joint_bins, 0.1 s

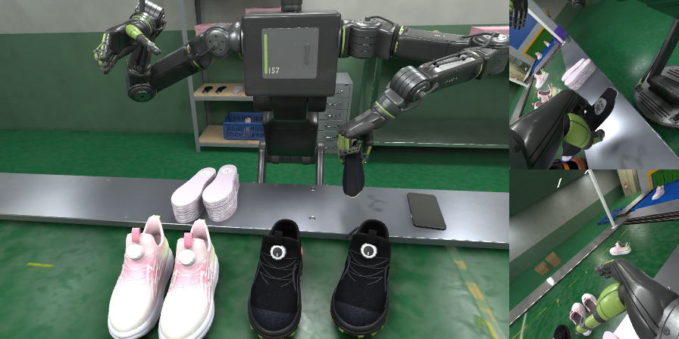R joints -2 61 47 144 -118 83 -71, 394 -346 396, 72 56 -40, 60 -80 -5, 96, tips 15 -12 123, 21 106 124, 4 106 125, -13 107 122, -28 104 102. L joints 78 70 -89 125 104 -54 -48, 335 174 122, 7 -1 -100, 7 100 0, 14, tips 15 -26 125, 15 -67 126, 6 -43 70, -10 -40 64, -22 -39 58. Torso joints 397. Camera 1147 40 513, -88 -13 -46, -13 99 -3

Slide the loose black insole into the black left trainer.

128 128 128 128 128 128 128 255 128 128 128 128 128 128 128 128 128 128 128 128 128 128 128 131 121 131 108 144 112 114 0 129 121 125 130 135 125 128 128 126 128 128 126 129 128 127 128
